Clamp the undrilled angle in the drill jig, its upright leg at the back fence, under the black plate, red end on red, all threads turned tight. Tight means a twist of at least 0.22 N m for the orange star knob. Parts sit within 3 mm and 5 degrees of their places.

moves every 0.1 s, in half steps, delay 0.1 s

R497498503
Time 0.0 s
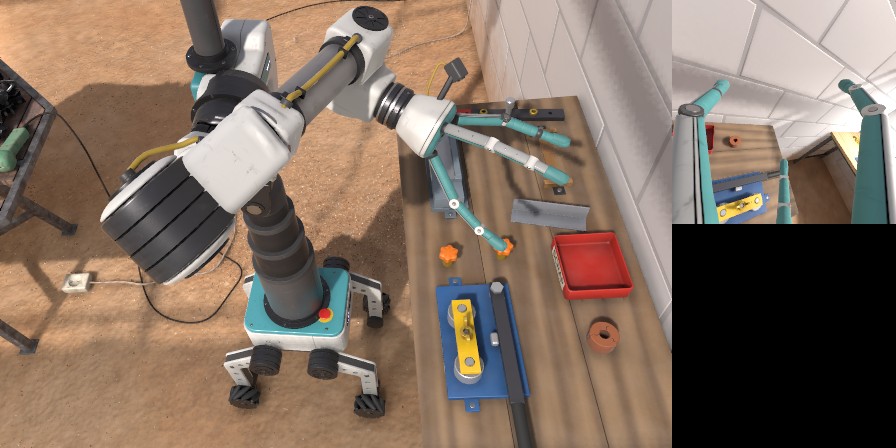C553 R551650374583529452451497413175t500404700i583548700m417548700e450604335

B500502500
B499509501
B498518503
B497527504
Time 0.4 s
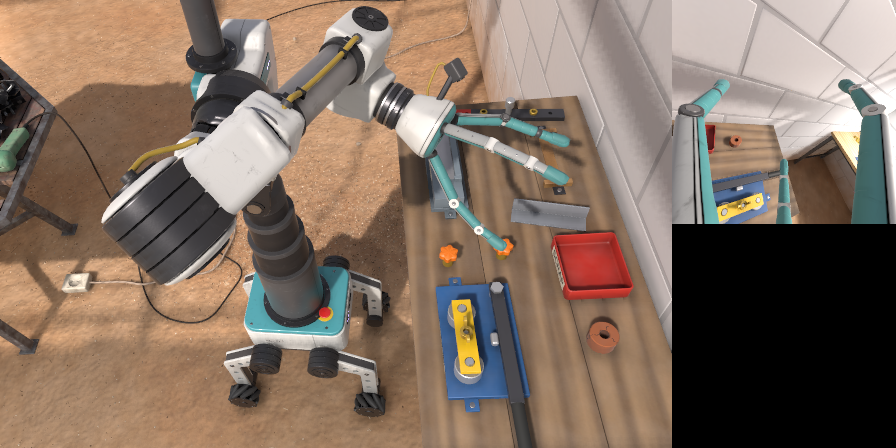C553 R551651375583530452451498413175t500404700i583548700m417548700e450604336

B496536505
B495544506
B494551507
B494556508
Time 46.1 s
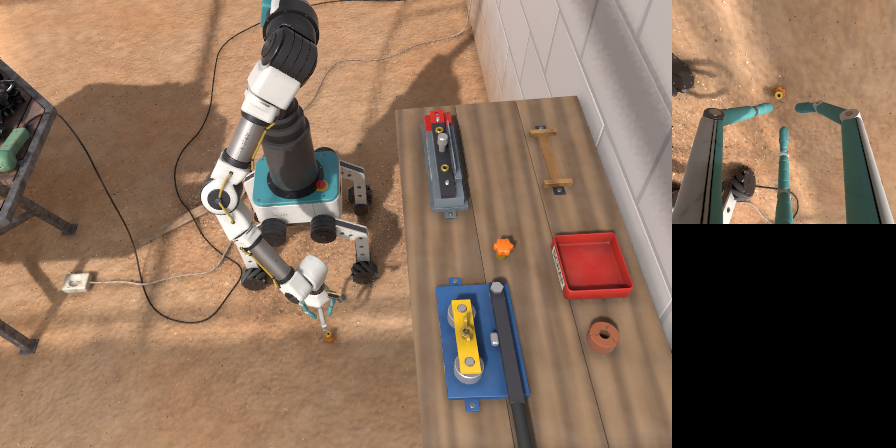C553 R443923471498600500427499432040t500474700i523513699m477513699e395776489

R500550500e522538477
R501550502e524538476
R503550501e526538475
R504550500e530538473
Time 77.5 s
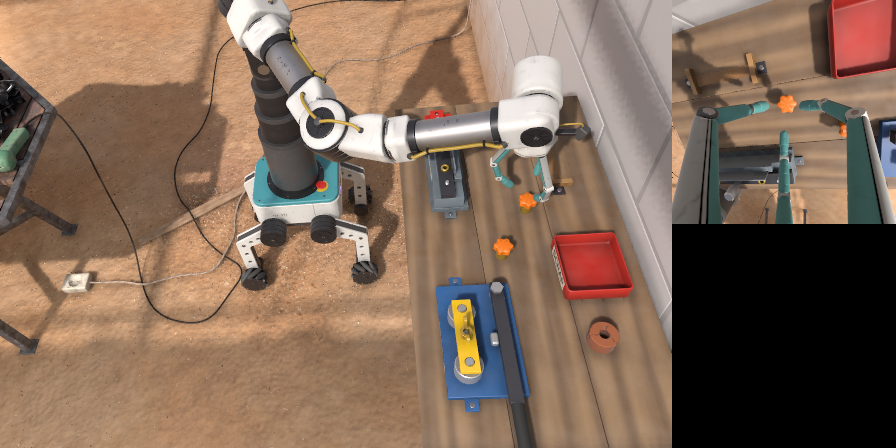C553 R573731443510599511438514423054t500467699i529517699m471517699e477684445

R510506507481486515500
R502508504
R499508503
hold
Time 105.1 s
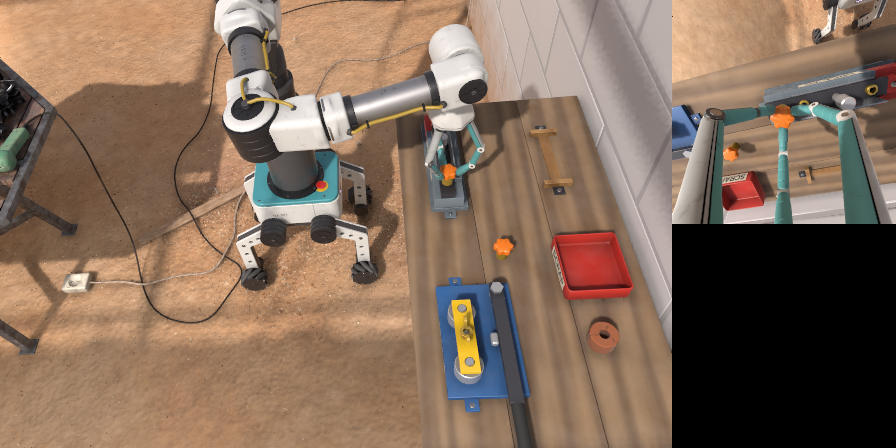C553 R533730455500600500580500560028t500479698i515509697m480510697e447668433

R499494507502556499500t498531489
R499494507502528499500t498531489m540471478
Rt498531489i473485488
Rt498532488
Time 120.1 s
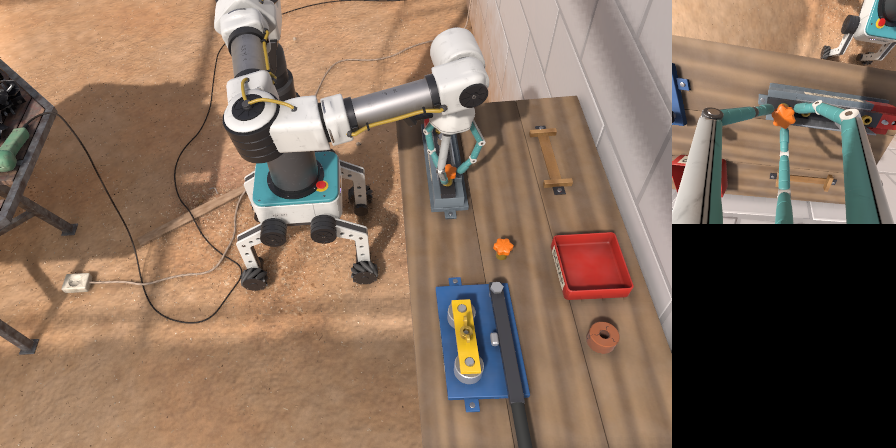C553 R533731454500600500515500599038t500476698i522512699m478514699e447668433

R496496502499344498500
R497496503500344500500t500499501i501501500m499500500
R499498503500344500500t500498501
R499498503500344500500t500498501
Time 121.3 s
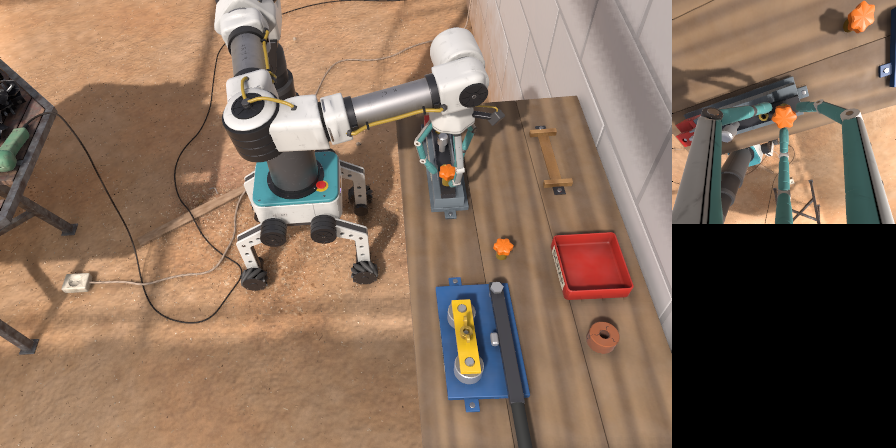C553 R533731454500600500442500418043t500472699i524514700m476514699e447667433

R499496503500344500500
R497496503500344500500
R497498503500344500500
R496498502500344500500
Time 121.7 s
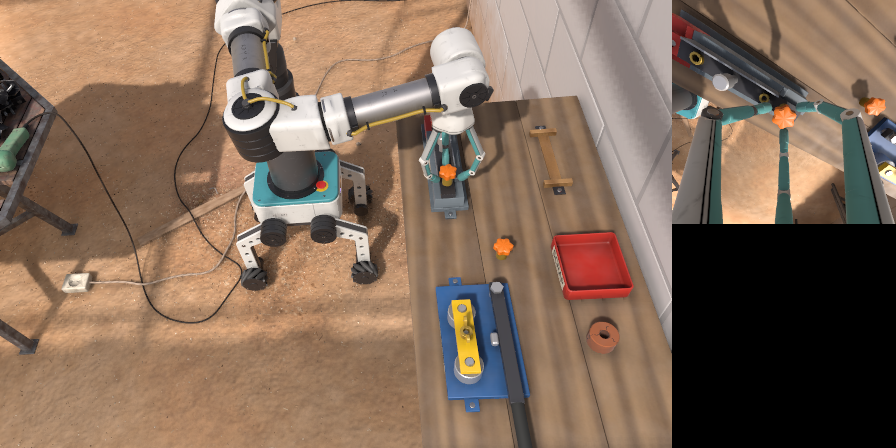C553 R533731454500600500516500401043t500472699i524514700m476514699e447667433

R498498501500344500500
R499496503500344500500
R499496503502346499500t500501500i498499500m501500500
R499496503500376500500t500505500i495498500m504498500
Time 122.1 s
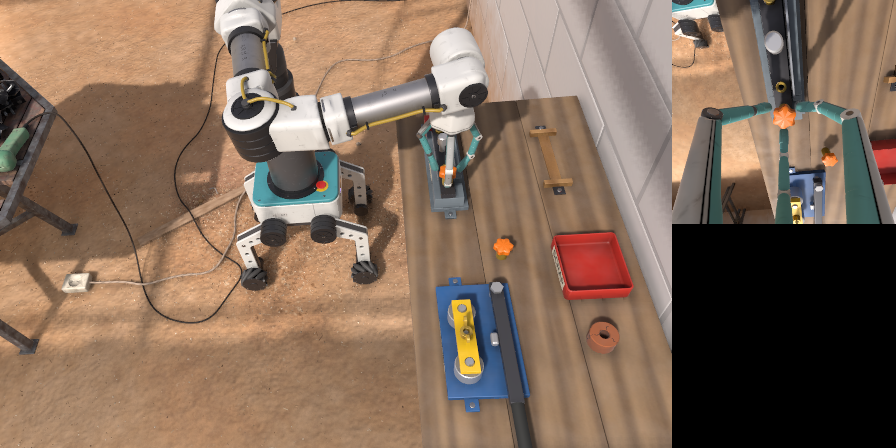C553 R533731454500600500587500450043t500472699i524514700m476514699e447667433

R498496501500418500500i495498500
R499498503500464500500t500505500i495497500m504498500
R497498503500500500500t500505500i495497500m504498500
R497498503500548500500t500505500i500499500m504498500
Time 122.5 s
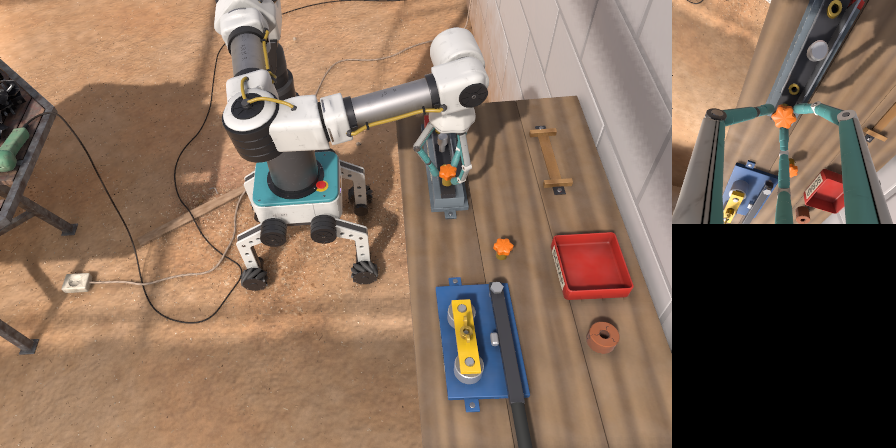C553 R533731454500600500600500493033t500477699i519512700m480512699e447667433

R496498502500596500500t500503499i495496498m504497499
R499498503500632500500t500516494i477487491m520487492
R499498503500648500500t500523491i468482486m528481487
R499496503500652500500t500522492i469483487m527482488
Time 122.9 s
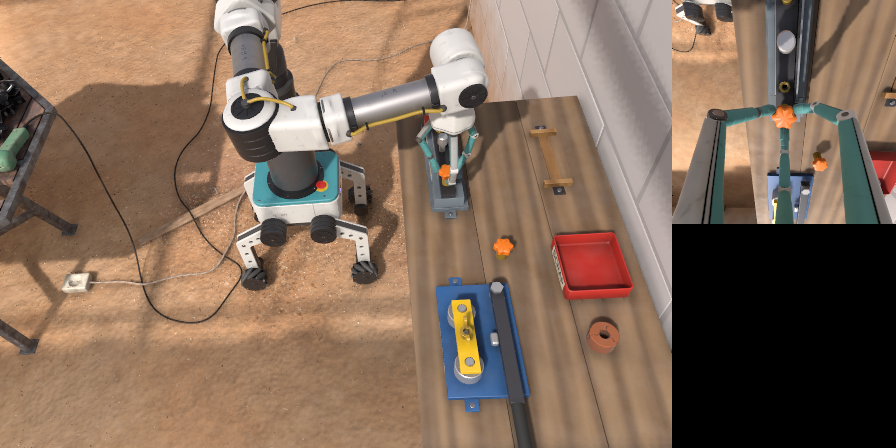C553 R533731454500600500576500435029t500480699i518511699m482511699e447667433

R499496503500654500500t500523492i468483486m529482487
R498496501500654500500i468482486
R496496502500656500500
R496496502498656501500m529481487
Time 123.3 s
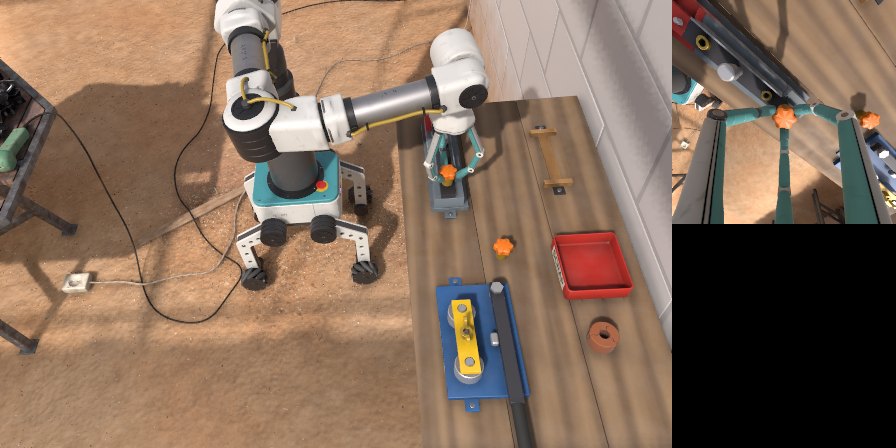C553 R533731454500600501510501401029t500480699i518511699m482511699e447667433

R496496502498656501500t500525491i465481485m531480486
R497496503500654500500t500528489i461480481m535478483
R496496502500654500500t500532487i458477478m539476480
R496496502500654500500t500533486i456476477m540475478
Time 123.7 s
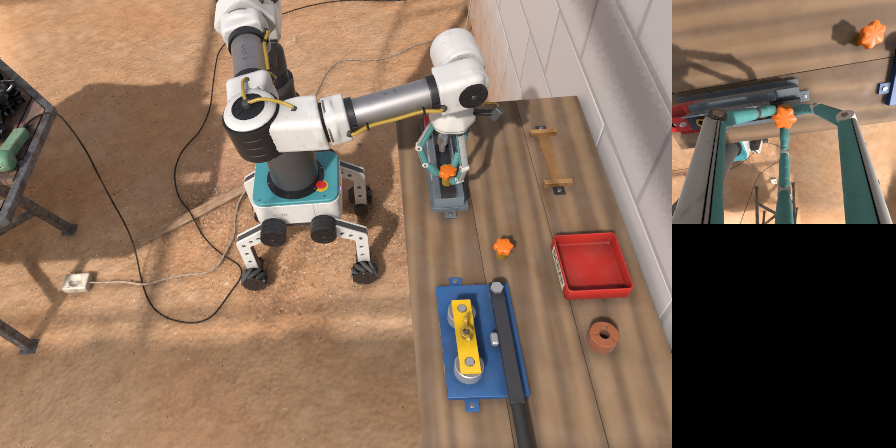C553 R533731454500600500422500437028t500480698i518510699m483511699e447667433

R496496502500654500500
R496496502500656500500m541475478
R496496502500656500500e502496499
R497496503500656500500
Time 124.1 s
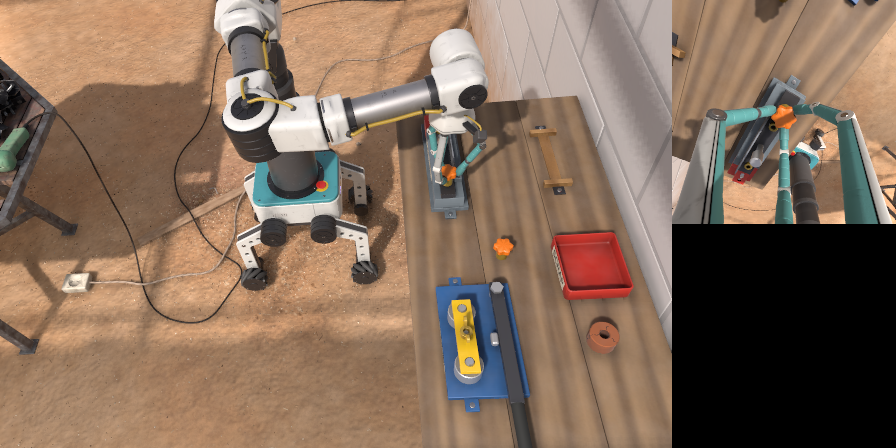C553 R533731454500600500402500520028t500480698i517511699m482510699e447667433

R497496503500654500500
R497496503500654500500t500531488i458477478m540476479
R497496503500654500500t500524491i466482484m532481485
R497496503500656500500t500523493i468483486m530482487
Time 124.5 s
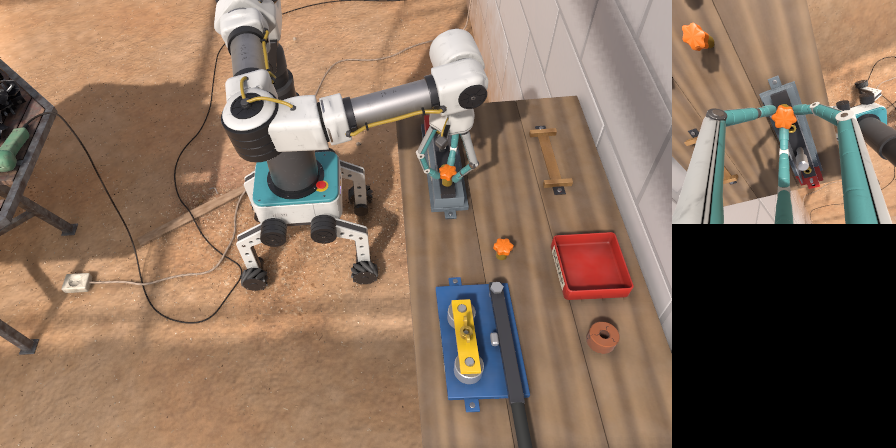C553 R533731454500600500443500582028t500480698i517511699m482510699e447667433

R497496503500656500500
R497496503500654500500t500523492
R499496503500654500500t500520494i473485489m526485489
R499496503500654500500t500508497i488494496m511494496
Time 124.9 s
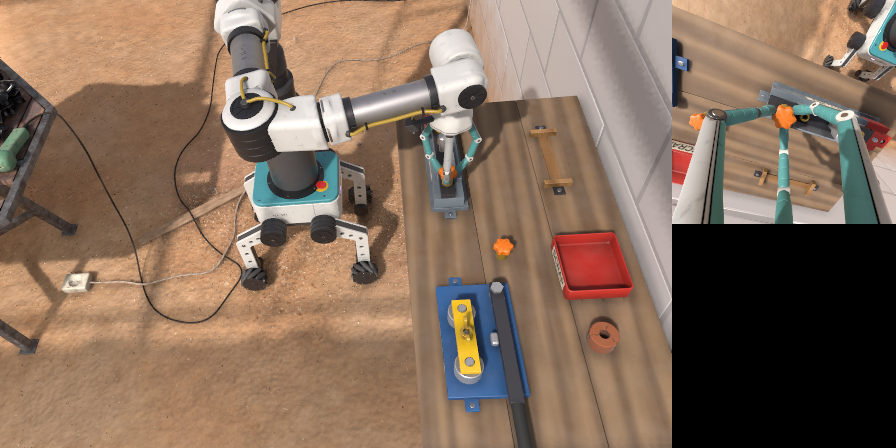C553 R533731454500600500538500593029t500480698i517511699m482510699e447667433

R499496503500652500500t500499500i500501500m499500500
R499496503500622500500t500499500i501501500m499500500
R499496503500578500500t500499500i501501500m499500500
R499496503500508500500t500498500i501501500m498501500
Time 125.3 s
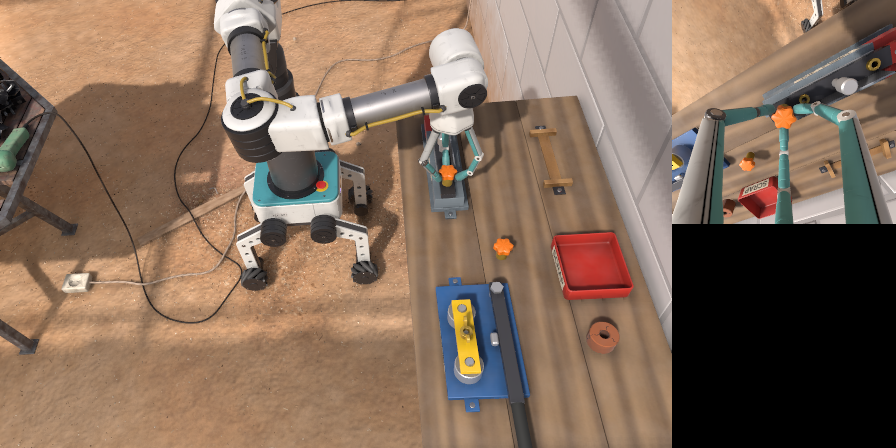C553 R533731454500600500588500548033t500477699i520512700m480512699e447667433

R497496503500442500500t500497500i502502500m497501500
R497498503500396500500t500497500i502502500m497501500
R496498502500378500500t500500501i499498500m501499500
R498498501500396500500t500503501i496496500m504498500
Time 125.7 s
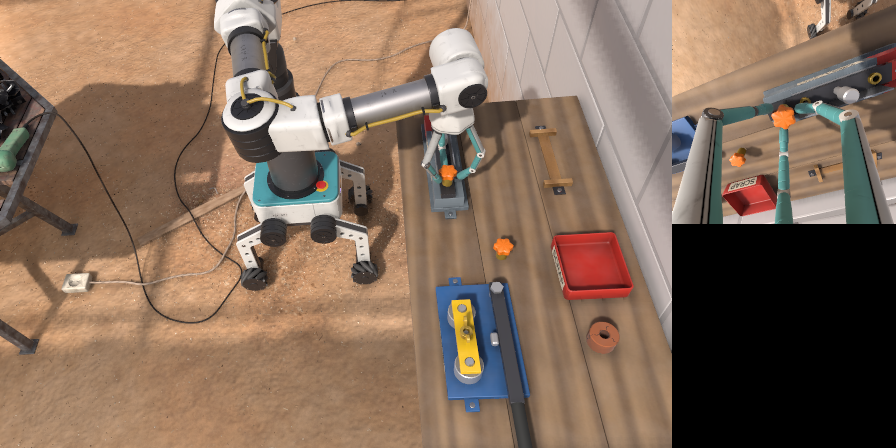C553 R533731454500600500570500572039t500474699i522514700m477513699e447667433

R498496501500430500500
R499496503500468500500t500505500i496498500m504498500
R499496503500500500500t500504499i495497498m504498499
R499496503500540500500t500516495i480488492m519489493
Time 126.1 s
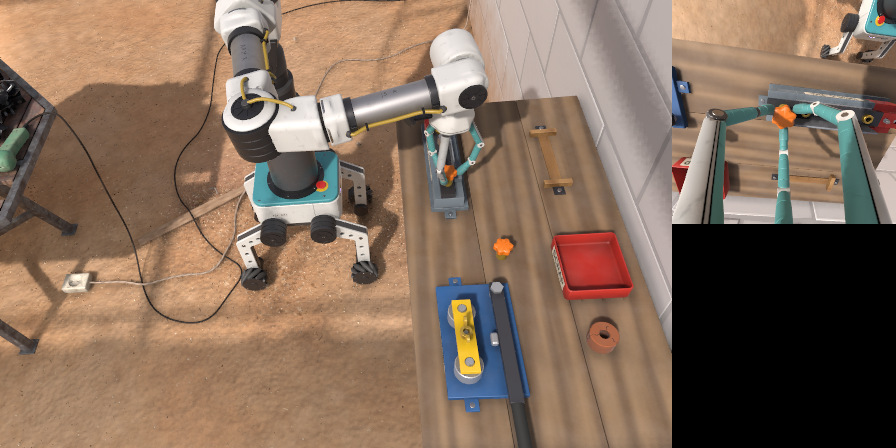C553 R533731454500600500539500592032t500478700i519511700m480511700e447667433

R497498503500578500500t500519493i475485489m525486490
R497496503500604500500t500507498i489494497m509494497
R497496503498614501500t500498501i501501501m498500501
R497496503498594501500t500497501i502502501m497501501
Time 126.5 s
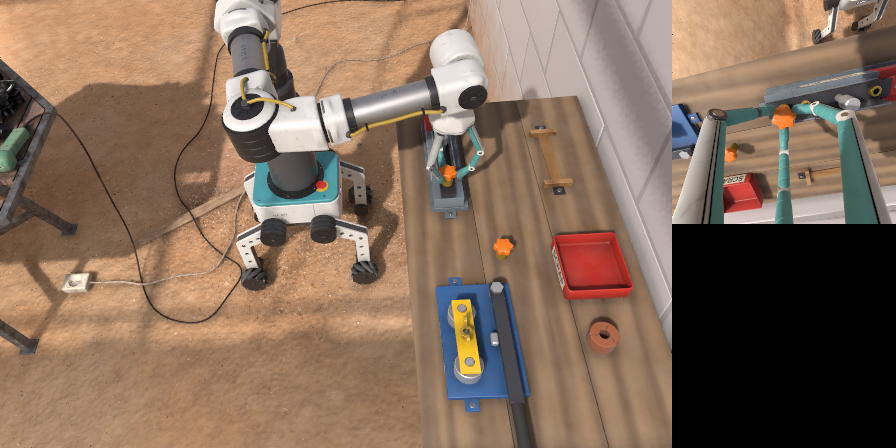C553 R533731454500600500578500563031t500479699i519511700m481511699e447667433

R499496503500566500500t500497500i502502500m497501500
R498498501500536500500t500497500i502502500m497501500
Rt500495500i504503500m496502500
Rt500496500i504502500m497502500
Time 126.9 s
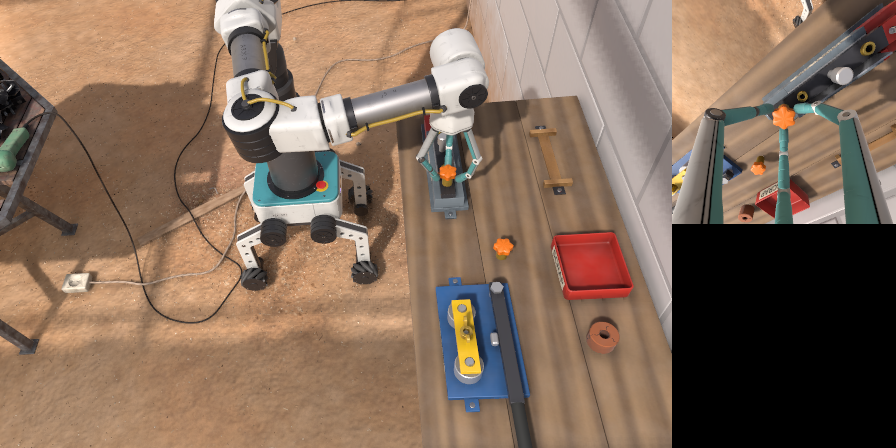C553 R533731454500600500593500537039t500474700i522513700m477513700e447668433

Rm499501500
hold
hold
R500484500t500496500i504502500m496502500
R506470493500496500500t500495500m495503500
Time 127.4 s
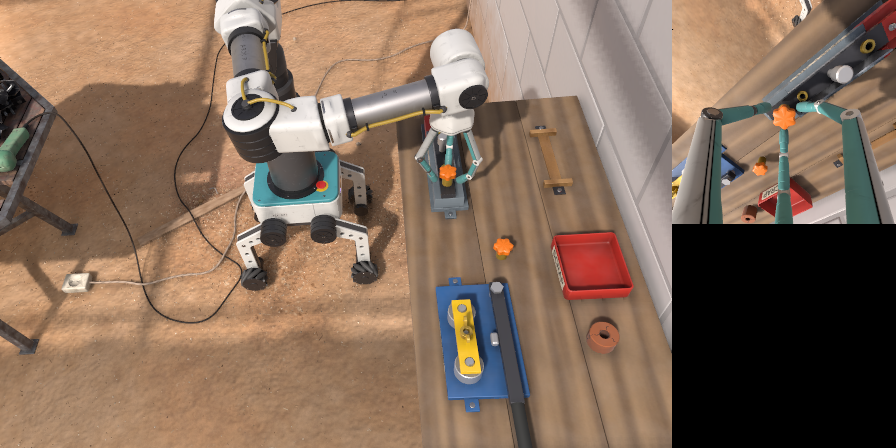C553 R533731454500600500593500537045t500471700i525515700m475514700e447668433

R515460475499480498500i504502499
R528460454499458498500
R537468437500426500500
R542478428500400500500
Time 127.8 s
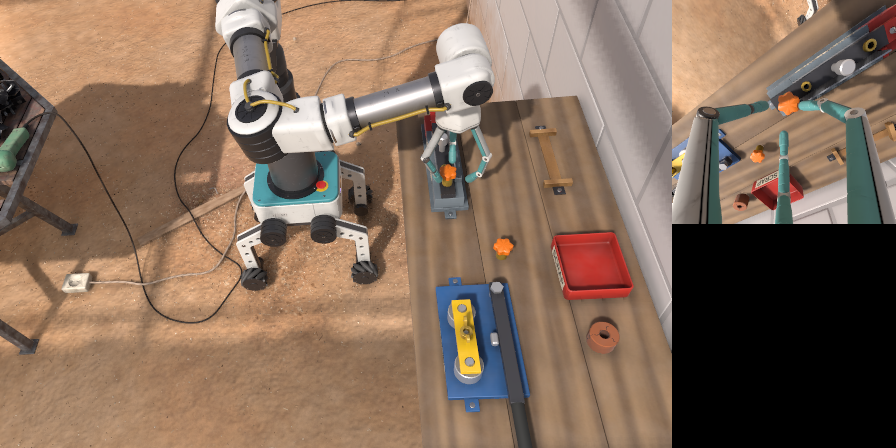C553 R536726449500600500587500549054t500467700i529517699m471517700e449669434

R542488428498384501500
R540492429497376499500
R538496434497374499500
R537498437497372499500
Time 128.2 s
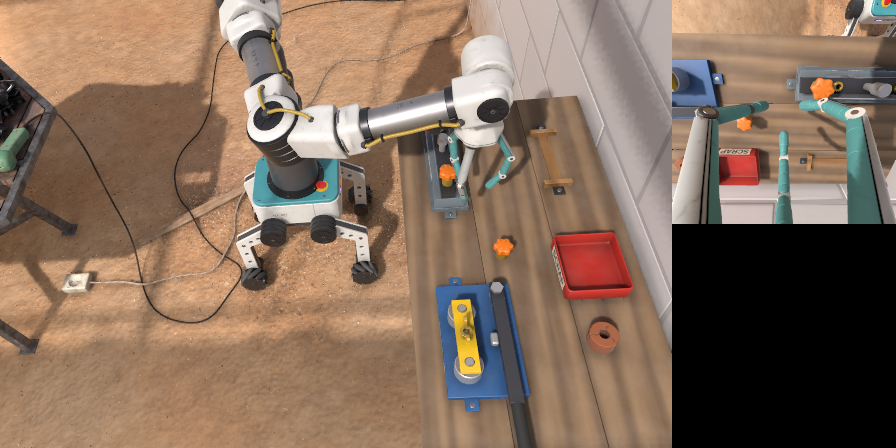C553 R545724436500600501531499595054t500467700i529517699m471517700e458674436

R537500437497372499500
R538502434497372499500
R538506434497376499500
R538512434499384498500
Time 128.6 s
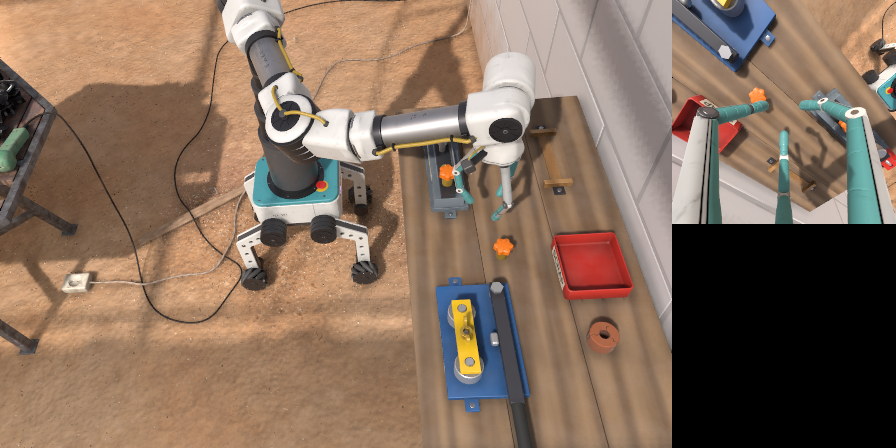C553 R552725425500600500461499592054t500467700i529517699m471517700e466675439

R531522444499400498500
R526530455497420499500
R514532474497448499500
R506528489497470499500
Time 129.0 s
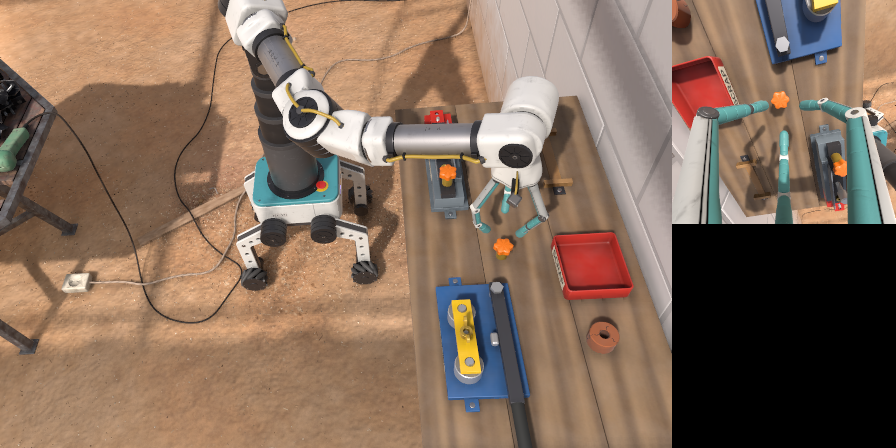C553 R557730416500600500422499562054t500467700i529517699m471517700e472676441

hold
hold
hold
R497498503
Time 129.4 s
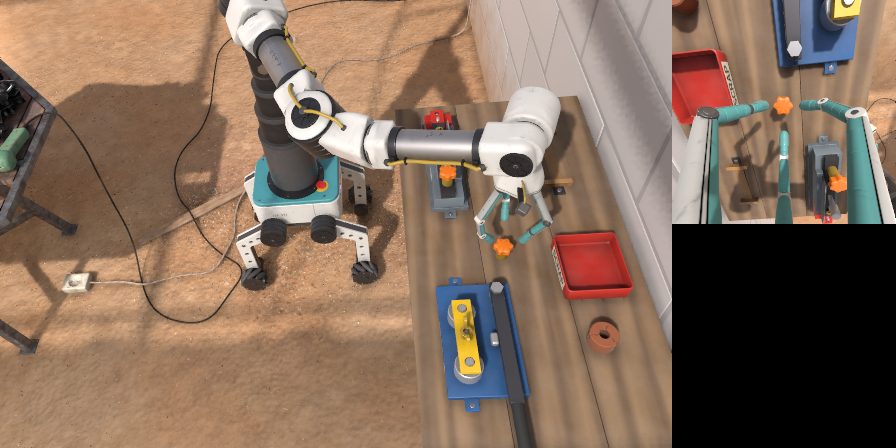C553 R557732415500600500418500558054t500467700i529517699m471517700e472676441

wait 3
R499506503
R498518501
R498534501
R498544501
